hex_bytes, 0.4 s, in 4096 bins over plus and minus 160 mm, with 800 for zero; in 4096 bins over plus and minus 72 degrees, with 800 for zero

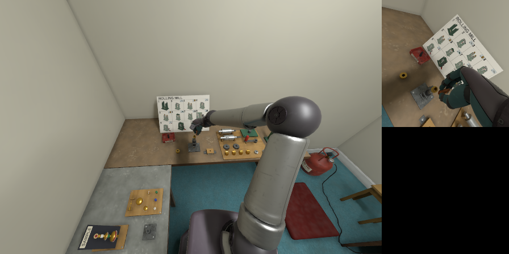R 41 618 558, 0 100 0, -49 0 87, 4, tips 16 37 124, 24 56 125, 6 56 125, -10 42 58, -22 41 53. Base. Camera 1612, 0 71 70, 100 0 0

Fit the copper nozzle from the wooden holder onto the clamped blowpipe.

83482F862800800800FFF8008008008008008008008008008058047EE800800800800800800
